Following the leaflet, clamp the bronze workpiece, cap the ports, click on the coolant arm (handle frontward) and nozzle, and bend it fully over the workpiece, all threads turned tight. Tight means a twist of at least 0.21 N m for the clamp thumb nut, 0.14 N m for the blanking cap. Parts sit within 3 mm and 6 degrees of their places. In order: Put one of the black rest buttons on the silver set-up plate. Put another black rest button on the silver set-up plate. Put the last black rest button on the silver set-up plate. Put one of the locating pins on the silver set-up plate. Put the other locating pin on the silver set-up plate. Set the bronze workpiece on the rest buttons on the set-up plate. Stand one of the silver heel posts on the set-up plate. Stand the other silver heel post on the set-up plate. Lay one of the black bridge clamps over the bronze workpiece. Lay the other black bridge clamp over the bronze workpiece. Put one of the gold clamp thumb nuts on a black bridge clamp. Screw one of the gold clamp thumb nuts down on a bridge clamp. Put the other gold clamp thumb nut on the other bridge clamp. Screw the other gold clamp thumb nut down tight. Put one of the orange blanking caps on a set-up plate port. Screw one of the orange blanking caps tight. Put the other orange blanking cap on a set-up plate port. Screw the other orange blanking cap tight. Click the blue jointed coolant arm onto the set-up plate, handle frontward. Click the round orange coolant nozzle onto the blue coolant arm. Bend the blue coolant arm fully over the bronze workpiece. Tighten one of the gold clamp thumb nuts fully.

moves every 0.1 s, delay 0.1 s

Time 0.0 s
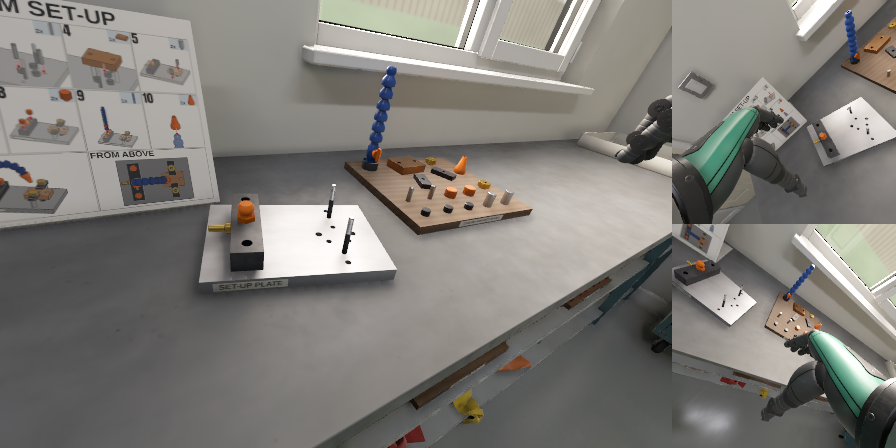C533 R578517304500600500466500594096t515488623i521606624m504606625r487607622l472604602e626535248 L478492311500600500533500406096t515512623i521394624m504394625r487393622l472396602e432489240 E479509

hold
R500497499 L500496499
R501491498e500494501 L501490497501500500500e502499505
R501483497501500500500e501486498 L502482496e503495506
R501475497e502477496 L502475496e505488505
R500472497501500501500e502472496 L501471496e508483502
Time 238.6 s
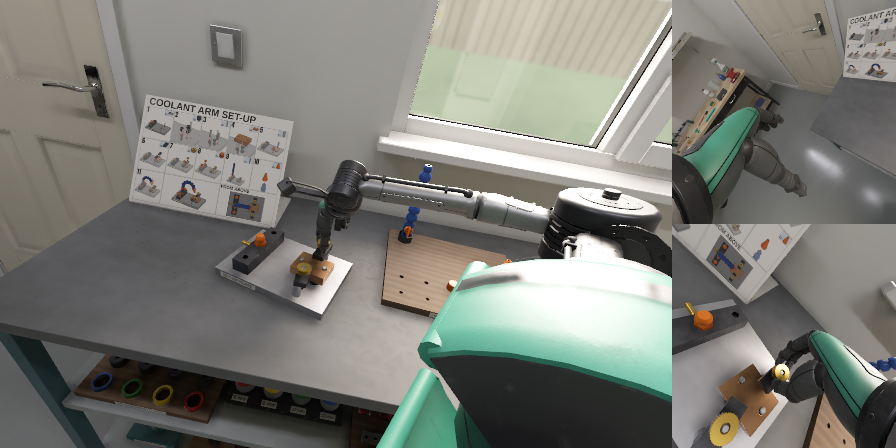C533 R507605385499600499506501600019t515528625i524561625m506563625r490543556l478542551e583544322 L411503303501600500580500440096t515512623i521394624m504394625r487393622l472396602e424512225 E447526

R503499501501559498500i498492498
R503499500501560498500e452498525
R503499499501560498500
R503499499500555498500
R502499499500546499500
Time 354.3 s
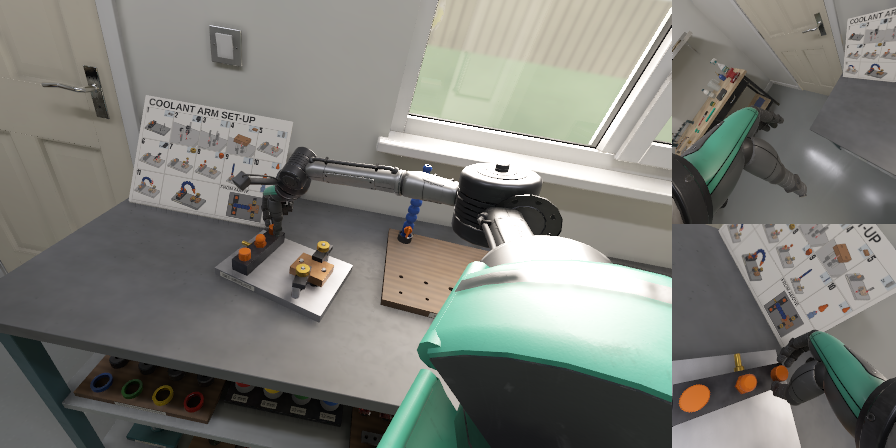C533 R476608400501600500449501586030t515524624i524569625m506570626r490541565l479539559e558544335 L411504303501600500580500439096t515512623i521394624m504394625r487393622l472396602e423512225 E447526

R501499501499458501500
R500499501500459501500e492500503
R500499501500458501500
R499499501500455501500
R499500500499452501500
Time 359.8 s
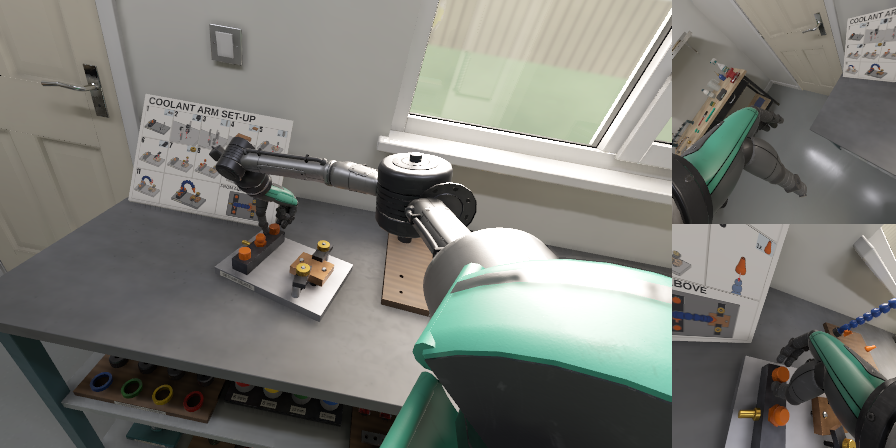C533 R476608401500600500560499580031t514524625i524569625m506570625r490541561l478540556e531546338 L411503303501600500580500439096t515512623i521394624m504394625r487393622l472396602e424512225 E447526

R500499499500443501500l500500502
R500499499500443501500
R501500499500442500500r500501501
R500499500500445500500r500501501l501500501
R501500500500451501500r500501501
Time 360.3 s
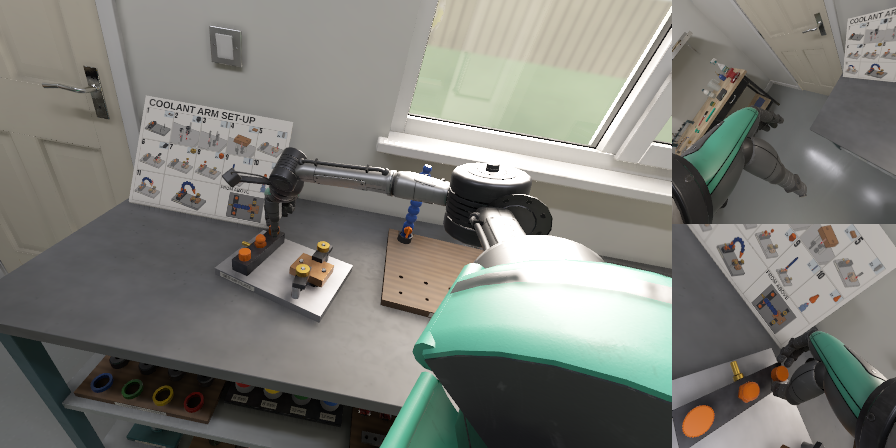C533 R476609400501600500465501594030t515524625i524569625m506570626r490539565l478540558e556545336 L411504303501600500580500439096t515512623i521394624m504394625r487393622l472396602e423512225 E447526

R500499500499456501500r500501501
R501500500499458501500l500499501
R500499501500459501500r500500501
R501500501500458501500e485502505
R500499500499455501500
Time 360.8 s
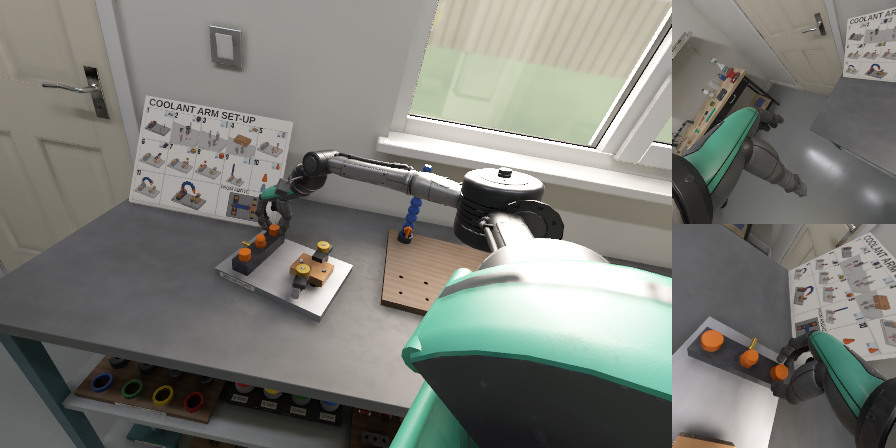C533 R476609400501600501410501544030t515524625i524569625m506570626r490540566l479539560e559546335 L411504303501600500580500440096t515512623i521394624m504394625r487393622l472396602e423512225 E447526

R500499500499452501500
R499500499499455501500
R499500499499460501500
R499500499500473500500
hold
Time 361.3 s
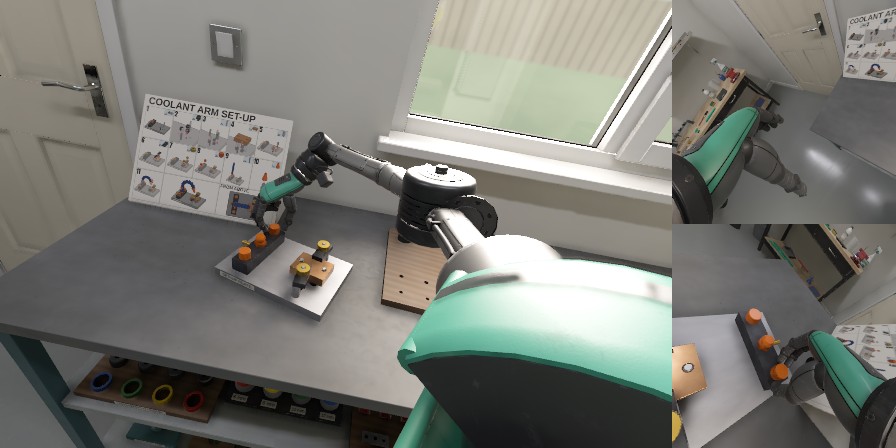C533 R477608400499600500404499471030t515524625i524569625m506570626r490540566l478539560e540549338 L411503303500600500580500439096t515512623i521394624m504394625r487393622l472396602e424512225 E447526

R501500499
hold
hold
Rt500505500i500496500m500495500
R500500500499501500500t500506500i500495500m500494500
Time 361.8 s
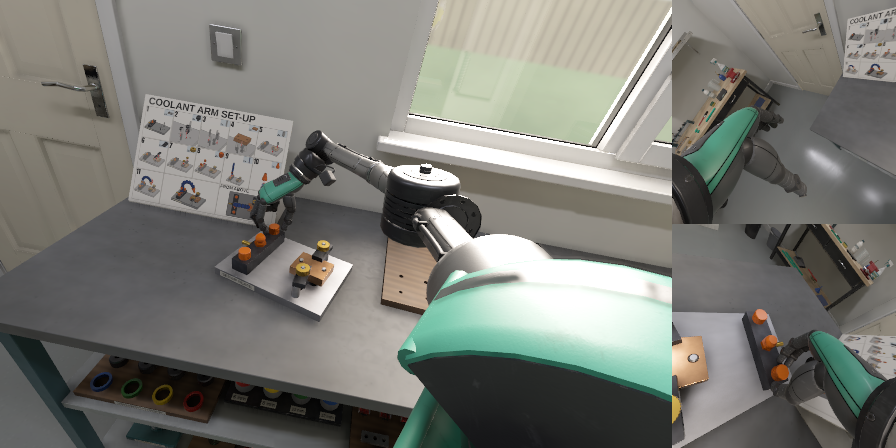C533 R477608400500600500406500466030t515524625i524569625m506570626r490540566l478539560e535550338 L411503303500600500580500439096t515512623i521394624m504394625r487393622l472396602e424512225 E447526

R500499500500502500500t500506500i500495500m500494500
R500499500500502500500t500505500i500495500m500494500
R500499500500502500500t500500499i500495500m500494500
R500500500500504500500t500502499i500499500m500498499
R500500500500514500500t501509498i499498499m500497498r500500499l500500499
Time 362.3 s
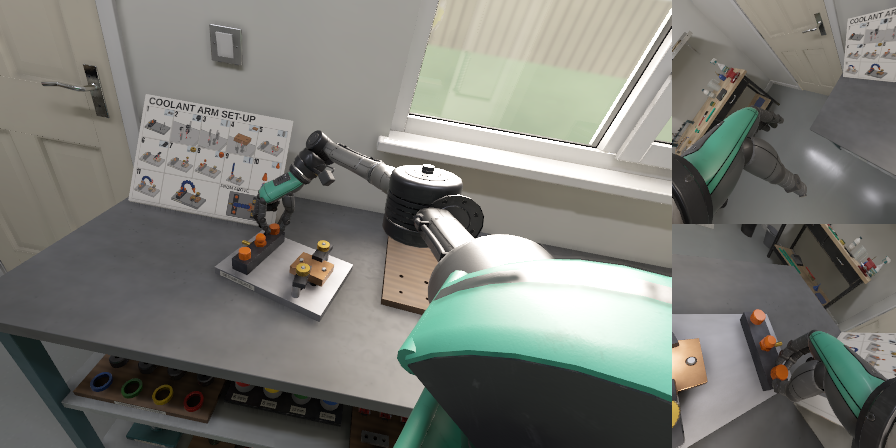C533 R476608400500600500405500469020t515528625i524563626m506562627r490540566l478539560e535550338 L411503303501600500580500439096t515512623i521394624m504394625r487393622l472396602e424512225 E447526

R501499501500527500500t502515496i499497498m500495497r500500497l501500497
R501499500500538500500t502518495i499494498m500493497
R500499500501544500500r500500497
R499498500501545500500t502515496i499493498r500500497l501501497
R499498500500544501500
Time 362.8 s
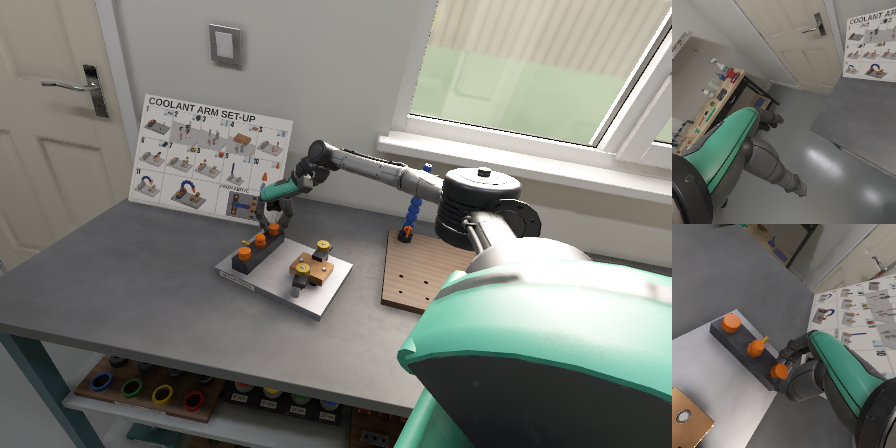C533 R477608400501600500403501525017t515530624i524563625m507563626r490540563l479539557e553547336 L411503303501600500580500439096t515512623i521394624m504394625r487393622l472396602e424512225 E447526

R499498500500542501500r500500497
R498498500500542501500r500500497l500500498
R498498500500542500500
R498498501501544500500m499493497r500501497l500500498
R498498501501549500500
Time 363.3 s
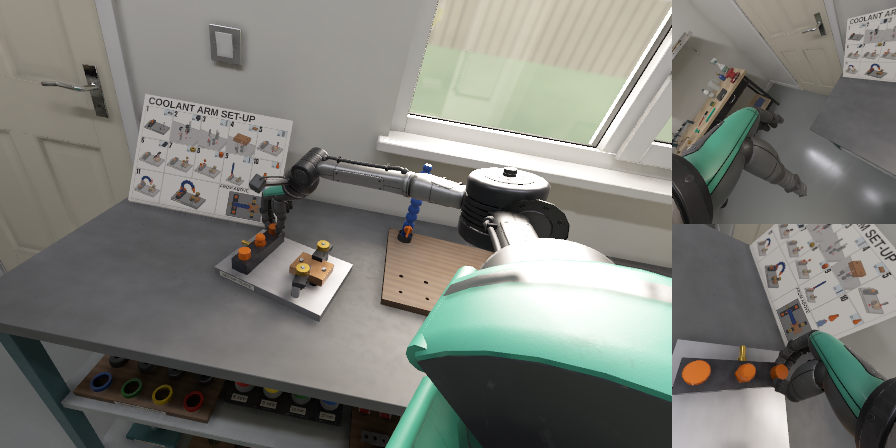C533 R476608400500600499444501583017t514530624i524562625m507562626r490540559l479540553e561545334 L411503303500600500580500439096t515512623i521394624m504394625r487393622l472396602e424512225 E447526

R498498501501555500500e468499509
R498498502500558500500r499501499l500501499
R498498502500558500500
R498499501500558499500
R499499501500558499500t506517495i499496499r500502499l500501499e439503502
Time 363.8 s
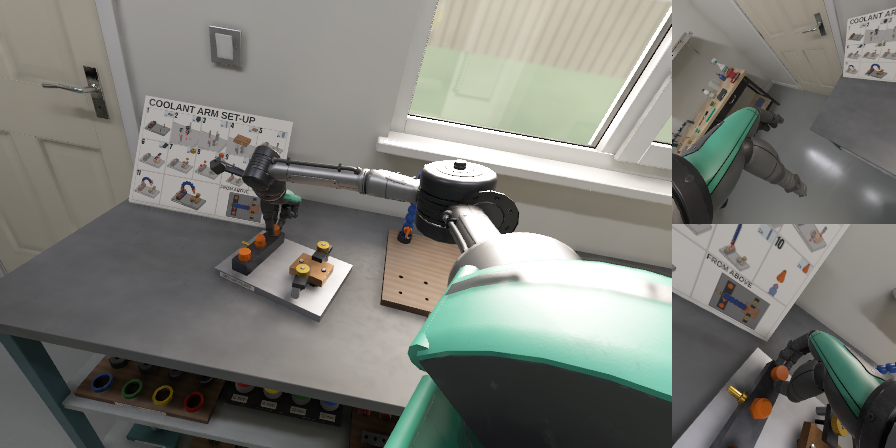C533 R476609400499600500535500594017t512529625i524561625m506562625r490541557l478541552e546546338 L411504303500600500580500440096t515512623i521394624m504394625r487393622l472396602e423512225 E447526

R499499501499555499500
R499499501499552499500
R499499500499544499500
R499499500499535499500t508516495
R500500500499526499500
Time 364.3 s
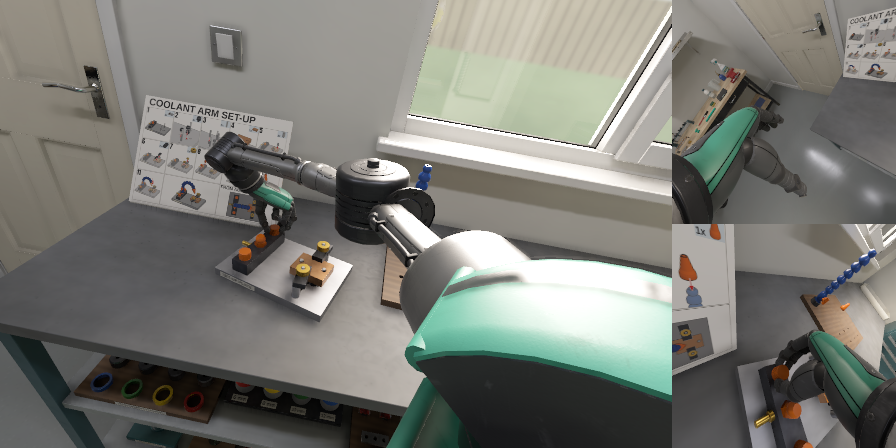C533 R476609401500600500594500535017t512530624i524562625m506563626r490543556l478542551e517549336 L411503303500600500580500440096t515512623i521394624m504394625r487393622l472396602e424512225 E447526

R500500499500515500500
hold
Rt508515496i499493498m500491497
R500499500499500500500
hold
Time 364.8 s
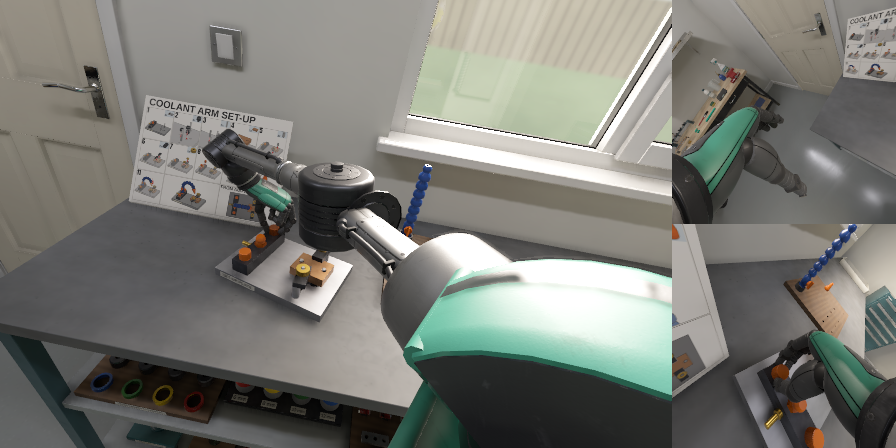C533 R476609401500600501598500517017t513530624i524562625m506563626r490543556l478542551e506550332 L411503303500600500580500440096t515512623i521394624m504394625r487393622l472396602e424512225 E447526

Rt506513496i499495498m500493497
Rt502506499i499498499m500497499
R500500500499499500500t500499500i500501500m500501500
R500500500499498500500t500499500i500501500m500501500
R500500500499497500500t500498500i500502500m500502500
R500500500499489500500t500498500i500502500m500502500
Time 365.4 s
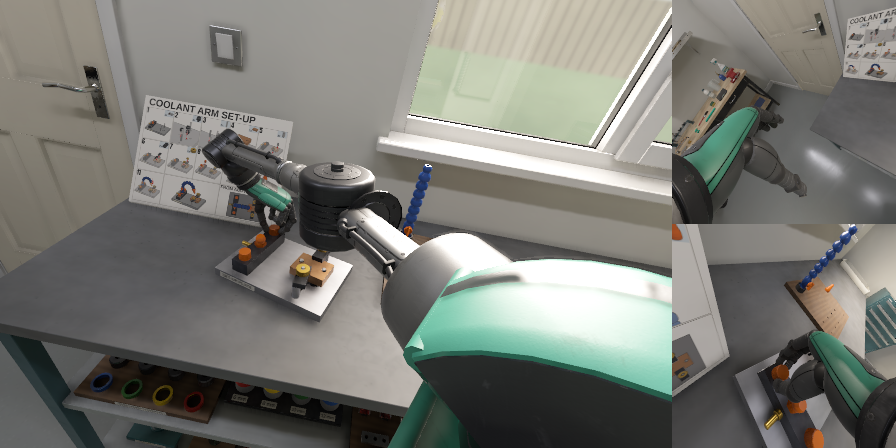C533 R476608401500600501598500519020t513529624i524563625m506565626r490543556l478542551e506550332 L411504303501600500580500440096t515512623i521394624m504394625r487393622l472396602e424512225 E447526

R500499499499477500500t501496499i500505500m500505499
R501499499500463500500t501496500m500505499r500498503l500500503e556492517
R501499499500451500500t502497500m501503499r500498507l500499504
R500499499499445500500r500499505l501498506
R499499499499443500500t501500500i500501500r500500503l500499503
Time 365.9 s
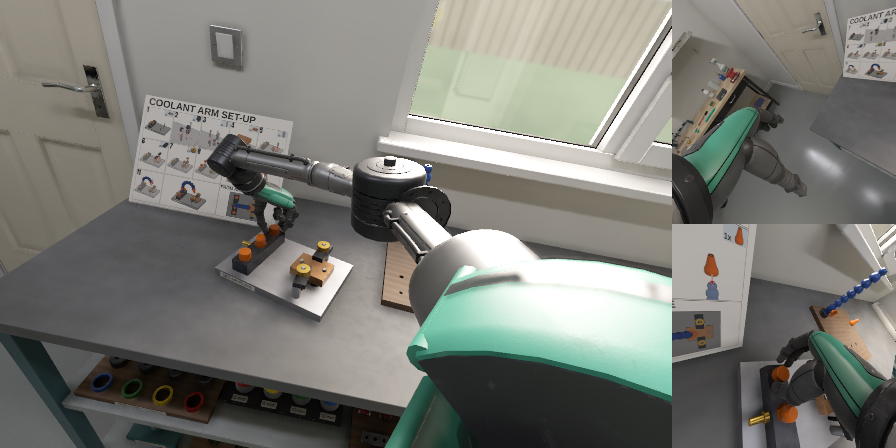C533 R476609401500600501578499562030t514524624i524568625m506570625r490541559l478541553e526548338 L411504303501600500580500439096t515512623i521394624m504394625r487393622l472396602e424512225 E447526

R499499499500442501500m500499500r500500502e557493498
R500500499500442501500r500500502l500500502
R500499498499442501500r500500502
R501499499499443500500r500500502
R501499500500447501500r500500502
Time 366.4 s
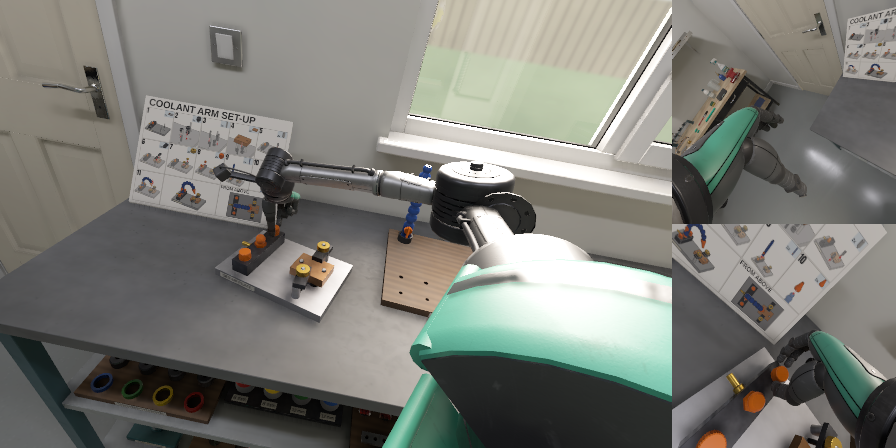C533 R476609400501600500490501599030t515524624i524569625m506569625r490541564l478540558e553546337 L411504303501600500580500439096t515512623i521394624m504394625r487393622l472396602e423512225 E447526

R501499500500452501500l501499501
R500499500500456501500r500499501
R500499501500458501500
R500500501500459501500
R500500501499458501500
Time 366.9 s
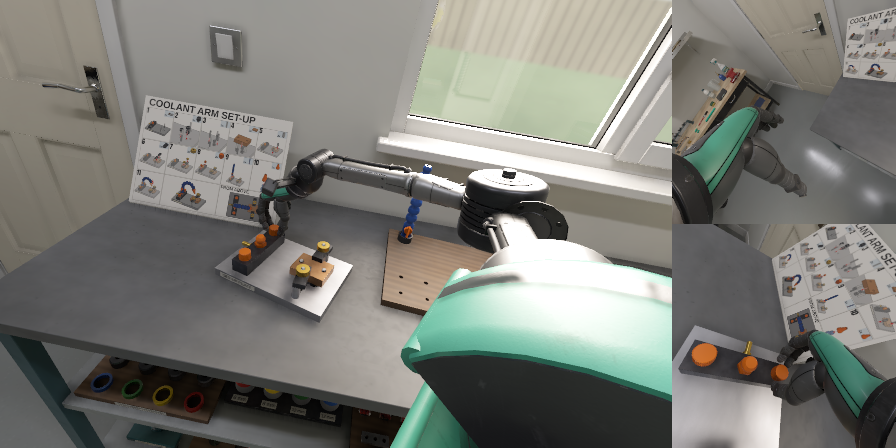C533 R476609400501600500420501559030t515524624i524569625m506569625r490540566l479539559e560546334 L411504303501600500580500440096t515512623i521394624m504394625r487393622l472396602e424512225 E447526

R499500500499454501500e470505508
R499499500499452501500
R499499500500455501500
R500500499500462501500
R500500498500477500500
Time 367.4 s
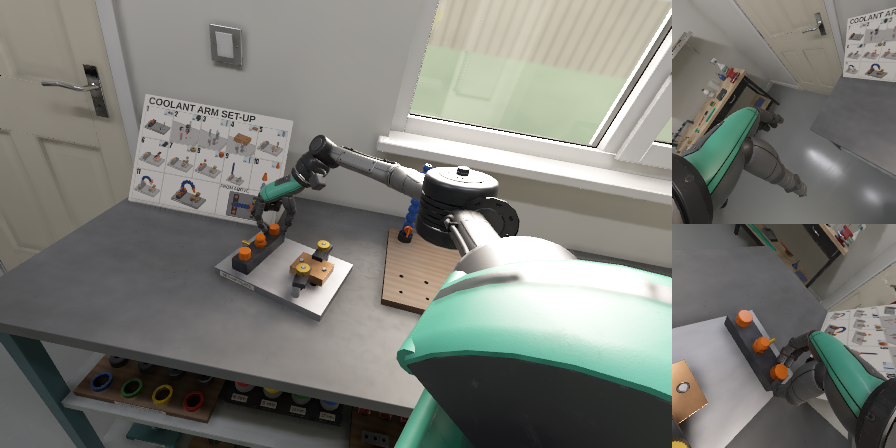C533 R477608400500600500401500486030t515524624i524569625m506569625r490540566l479539559e544549338 L411503303501600500580500440096t515512623i521394624m504394625r487393622l472396602e424512225 E447526

R500499498500490499500
R501499499500498499500
R501500500
hold
hold
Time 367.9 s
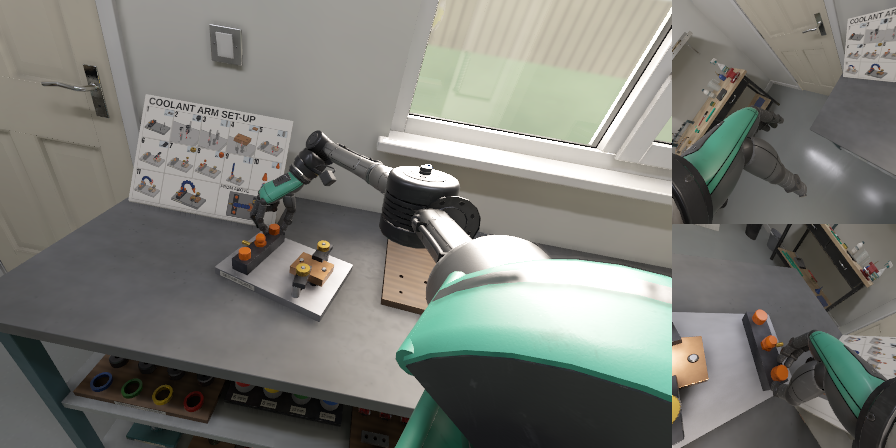C533 R477608400500600500406500466030t515524624i524569625m506569625r490540566l479539559e534550338 L411503303500600500580500439096t515512623i521394624m504394625r487393622l472396602e424512225 E447526

R500500500500501500500t500504500i500496500m500496500
hold
R500499500500502500500t500504500i500496500m500496500
R500499500t500504500i500496500m500495500
R500499500500502500500t500504500i500496500
